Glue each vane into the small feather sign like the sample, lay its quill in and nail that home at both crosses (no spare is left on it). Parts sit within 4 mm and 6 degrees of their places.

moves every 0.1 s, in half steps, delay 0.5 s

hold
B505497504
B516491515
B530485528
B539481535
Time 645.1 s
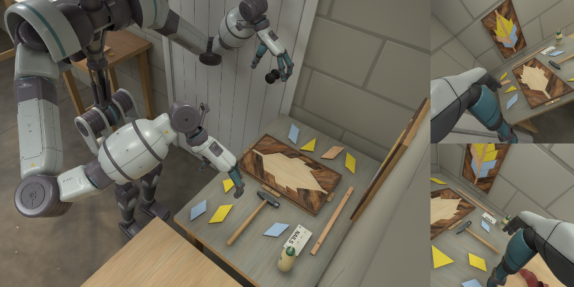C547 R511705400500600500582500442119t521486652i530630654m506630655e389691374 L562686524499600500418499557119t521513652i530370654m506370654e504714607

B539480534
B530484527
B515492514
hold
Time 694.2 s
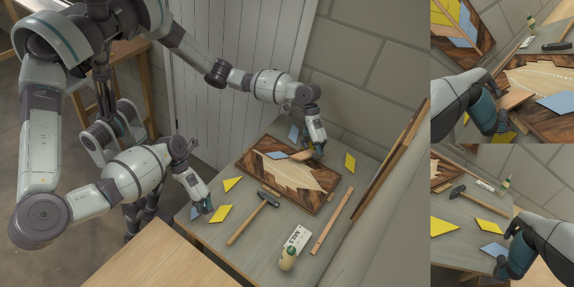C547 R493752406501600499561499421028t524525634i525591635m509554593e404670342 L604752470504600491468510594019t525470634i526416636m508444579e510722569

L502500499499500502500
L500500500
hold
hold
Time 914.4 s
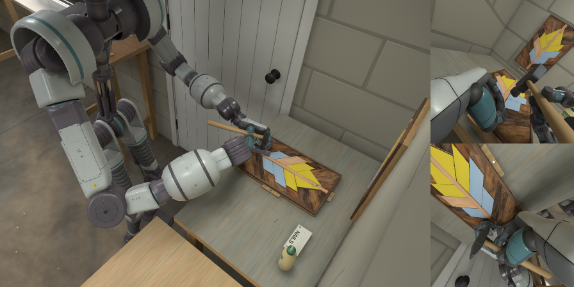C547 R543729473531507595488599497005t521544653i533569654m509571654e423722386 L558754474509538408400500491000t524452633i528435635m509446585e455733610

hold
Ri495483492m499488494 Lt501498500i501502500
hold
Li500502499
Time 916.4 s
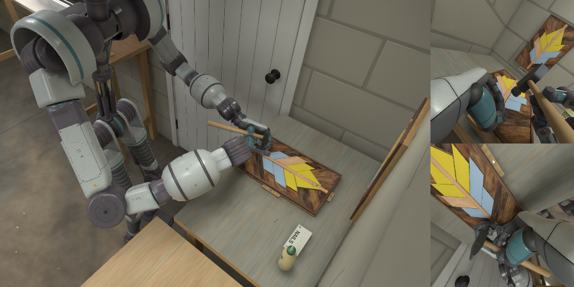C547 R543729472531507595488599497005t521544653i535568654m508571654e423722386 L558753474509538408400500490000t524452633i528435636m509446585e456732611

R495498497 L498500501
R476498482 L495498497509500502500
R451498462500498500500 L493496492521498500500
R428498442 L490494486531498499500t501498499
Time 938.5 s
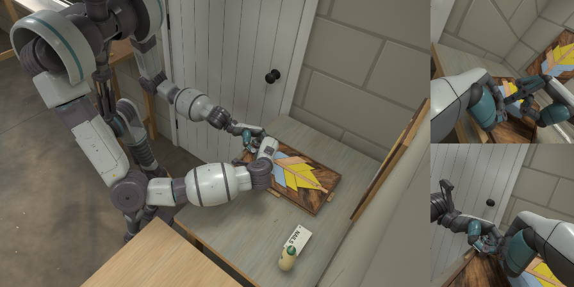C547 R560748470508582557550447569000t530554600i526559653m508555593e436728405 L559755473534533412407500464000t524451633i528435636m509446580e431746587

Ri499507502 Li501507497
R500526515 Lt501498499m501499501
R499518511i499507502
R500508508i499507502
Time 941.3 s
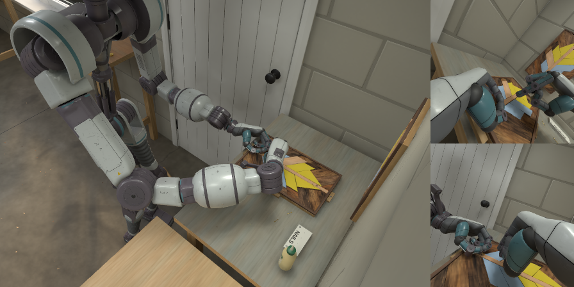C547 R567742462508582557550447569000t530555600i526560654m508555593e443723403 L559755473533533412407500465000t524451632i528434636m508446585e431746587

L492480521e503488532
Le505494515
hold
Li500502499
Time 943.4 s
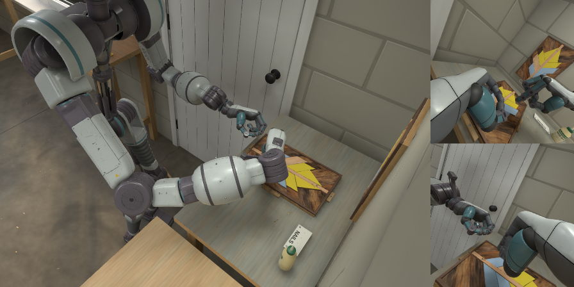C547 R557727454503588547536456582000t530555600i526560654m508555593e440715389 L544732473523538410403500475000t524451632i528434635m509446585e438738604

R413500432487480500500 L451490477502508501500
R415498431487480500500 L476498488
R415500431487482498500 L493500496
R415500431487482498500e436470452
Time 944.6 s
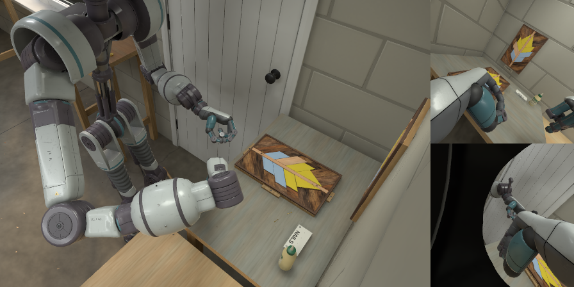C547 R502726408499598518496482598000t530555600i526560654m508555593e400702358 L516727460511542410401500487000t524451632i528435635m509446585e430740601

hold
Li500501499
hold
hold
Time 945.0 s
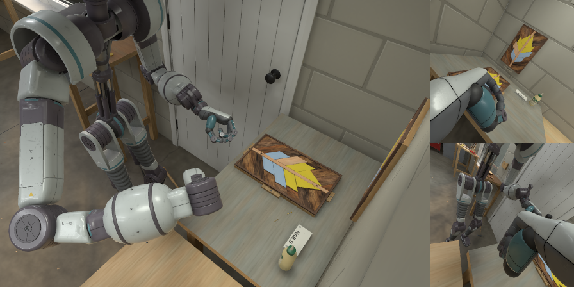C547 R487725395500600509485491599000t530555600i526560654m508555593e388696353 L516727460511542410401500487000t524451632i528435635m509446585e430740601

hold
hold
L499498498
hold
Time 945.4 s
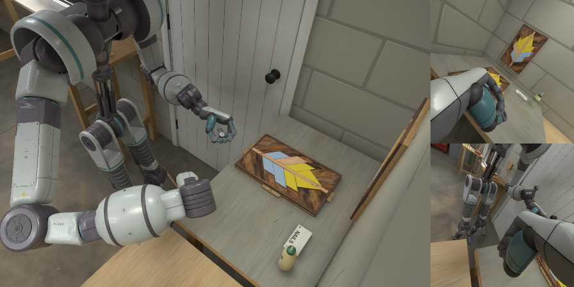C547 R485726393499600508484492598000t530555600i526560654m508555593e387695353 L516727460511542410401500487000t524451632i528434635m509446585e430740601

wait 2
Rt500500502i499503501
Rt499498521i498520504m499501513
Rt495477547i499542505m499513538
Rt492449549i505552501m499548555
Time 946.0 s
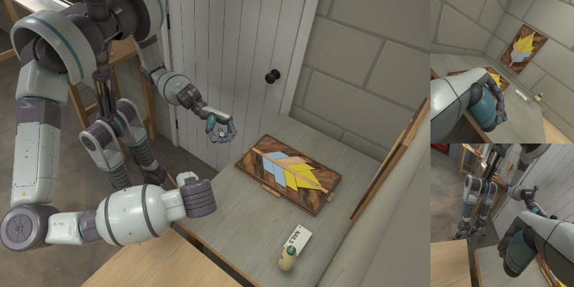C547 R485726393499600508484492598000t530555600i526560654m508555593e387695353 L516726460511542410401500487000t524451632i528434635m509446585e430740601

Rt494438528i506546497m502571543
Rt497454506i507530495m502559520
Rt499480498i505517496m501527503
Rt500493498i503510497m500510499
Rt500497499
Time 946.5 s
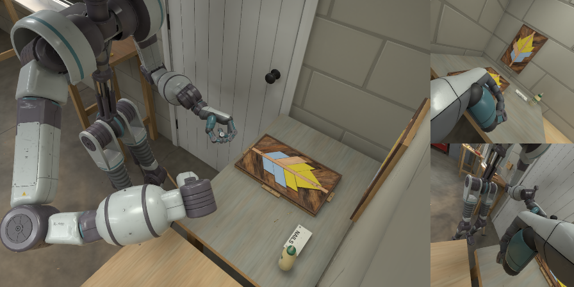C547 R485726393499600508484492598031t525533646i525598659m507570635e387695353 L516726460511542410401500487000t524451632i528434635m509446585e430740601

B500500502
B498498509
B495496520
B492493532
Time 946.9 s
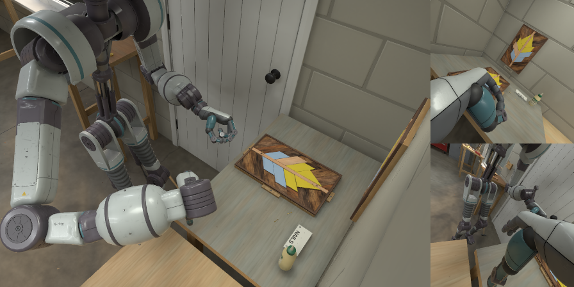C547 R485726393499600508484492598118t522489652i533628654m509627655e387695353 L516726460511542410401500487000t524451632i528434635m509446585e430740601

B489490544
B487488554
B485486562
B483484569
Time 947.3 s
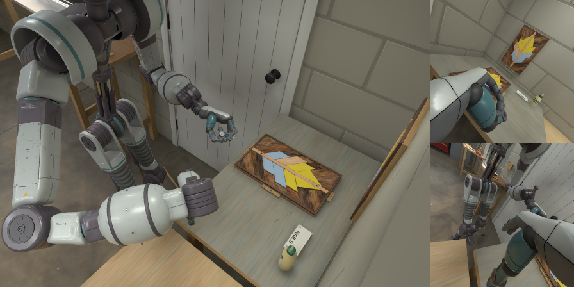C547 R487726395499600508481492598119t522486652i533630654m509630654e390695352 L516727462514542411401499485000t524451632i528434635m509446585e427740601

B482483575
B482483578
Li500502499 B482482579
B482482578
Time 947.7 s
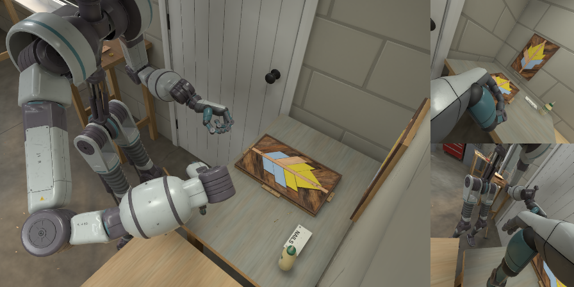C547 R495726406497600508466492594119t522486652i533630654m509630654e406695349 L513726477527542414405500470000t524451632i528434635m509446585e404740601

B482483575
B483484571
B485486565
B487488557
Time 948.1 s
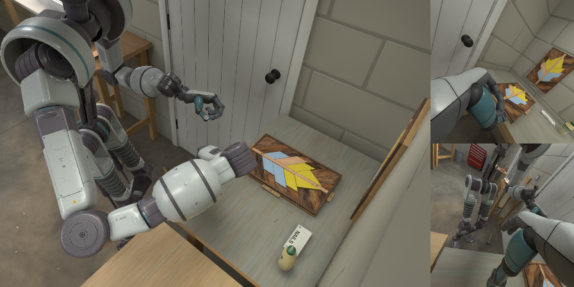C547 R504725426496600507446492584119t522486652i533630654m509630654e431695349 L506726499546542422414500449000t524451632i528434635m509446585e372740594

B489490547
B491492536
B494495524
B497497513
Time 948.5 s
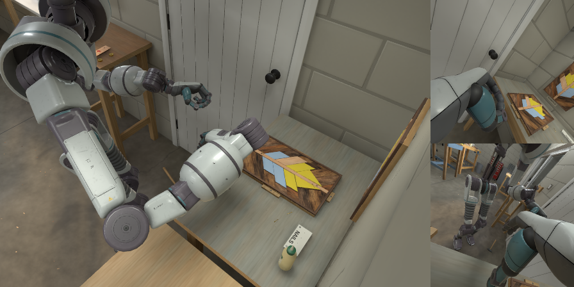C547 R508725445494600506429492570119t522486652i533630654m509630654e453695355 L494726517562542434427500432000t524451632i528434635m509446585e343740581

B499499506
B499501508
B498501516
B496501527
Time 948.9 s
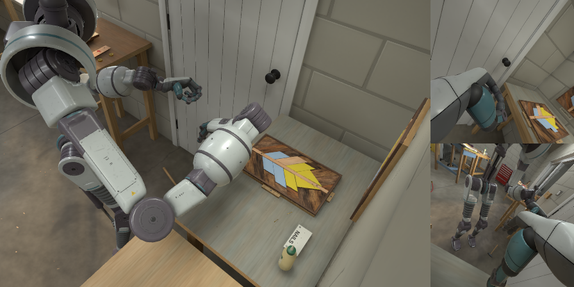C547 R509725455494600505422492562119t522486652i533630654m509630654e465695360 L487726525569542441435500424000t524451632i528434635m509446585e329740572

B495502536
B495503543
B494503550
B493503557
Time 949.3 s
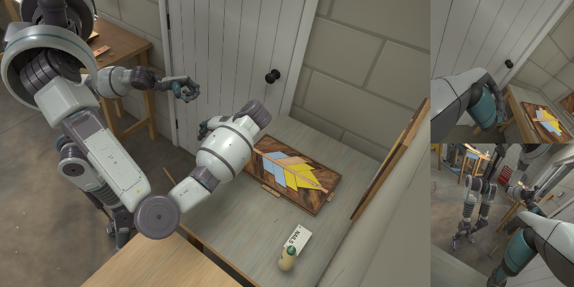C547 R510726459494600505420492559119t522486652i533630654m509630654e468695362 L486727529571543443438500422000t524451632i528434635m509446585e326740570

B492503564
B491503569
B491503574
B491504578
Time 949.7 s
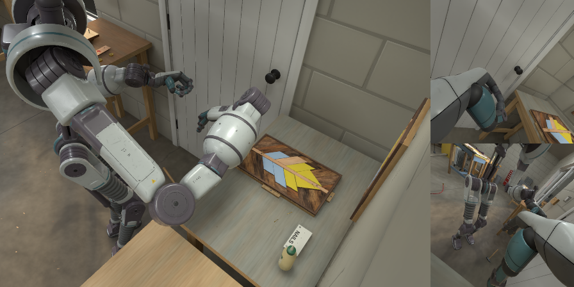C547 R509726476493600504413492549119t522486652i533630654m509630654e480695374 L477726542577542453448500415000t524451632i528434635m509446585e313740564

B490504581
B490504582
B490504583
L499500498500500500500 B490504583
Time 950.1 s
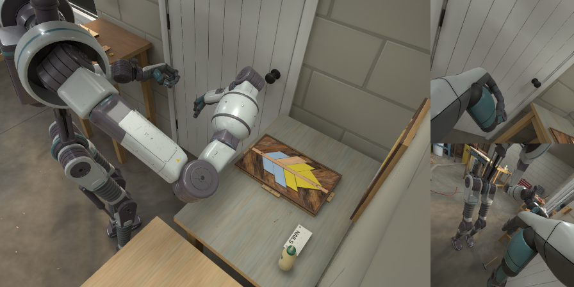C547 R504726503492600503405492530119t522486652i533630654m509630654e496695397 L459726560585542469466500406000t524451632i528434635m509446585e294740549

L500500500 B490504583
B490504581
B490504578
B491503573
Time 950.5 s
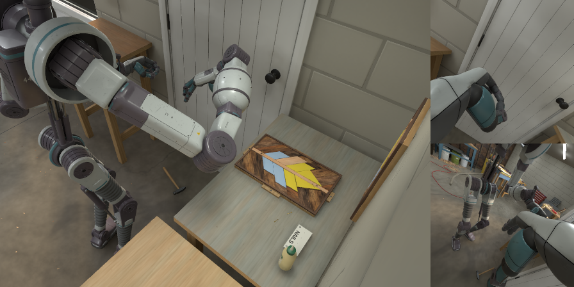C547 R491726533492600501401492506119t522486652i533630654m509630654e508695429 L433726578590542491490500401000t524451632i528434635m509446585e276740527

B492503569
B492503564
B493503558
Li501501500 B494503550
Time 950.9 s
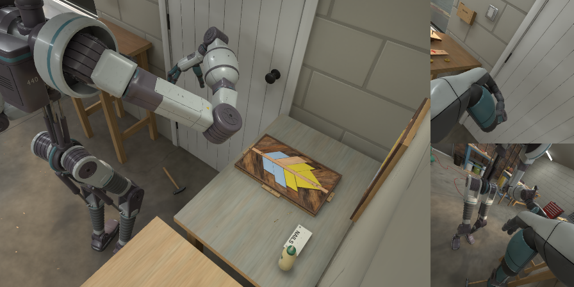C547 R471726559492600498402492482119t522486652i533630654m509630654e513695462 L404726589590543512514499401000t524451632i528434635m509446585e264740502

B495503543
B496502535
B497501527
B498501518
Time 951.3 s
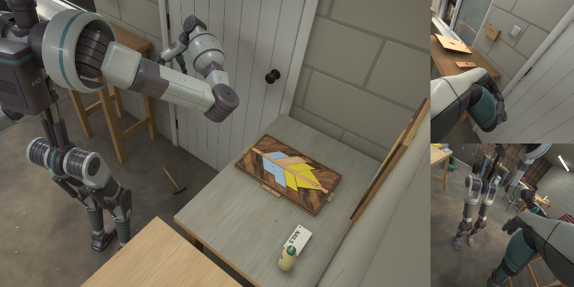C547 R451726576493600497407492463119t522486652i533630654m509630654e511695489 L379726592586543529533499406000t524451632i528434635m509446585e259740479

Li500502499 B499500509
hold
hold
hold
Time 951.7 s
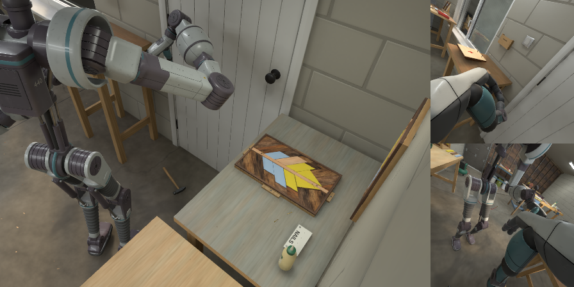C547 R438725583493600496412492454119t522486652i533630654m509630654e508695504 L365726592582542539543499410000t524451632i529434636m509446585e258740467

hold
hold
hold
hold
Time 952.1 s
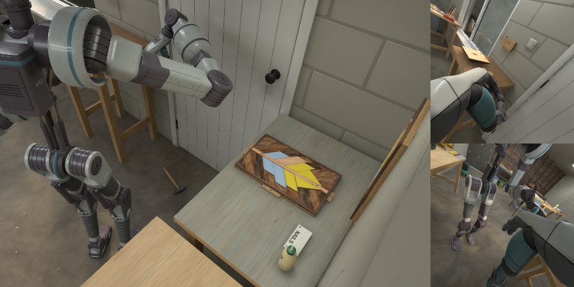C547 R437726584493600496413492452119t522486652i533630654m509630654e507695505 L364726592581542540544499410000t524451632i528434635m509446585e258740465

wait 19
R500506500 L500506500e507504494
R499516498498500501500 L499516498498500501500e521510479
R499526496e501526502 L501526496e534518467
R501530498498500501500e503536503 L501530498498500501500e538524466
R501540498e506546505 L499540498e536530466
R500544500e508550506 L500542500e536534468
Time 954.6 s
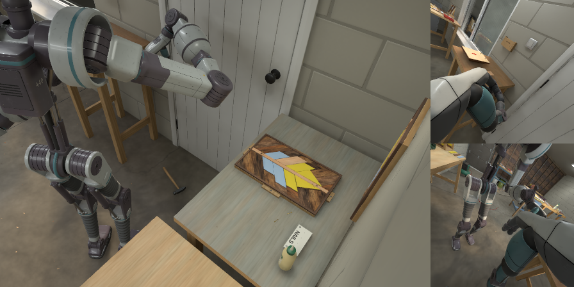C547 R437726584493600496413492452119t522486652i533630654m509630654e507696505 L363726592581542540544500410000t524451632i528434635m509446585e259740464

R498548501500500500500e507554504 L500548500e536536468
R500550500e506554505 L500550500e535538471
R500546500e506552505 L500546500e536540473
R500540500e506550505 L502540499499500498500e550542471
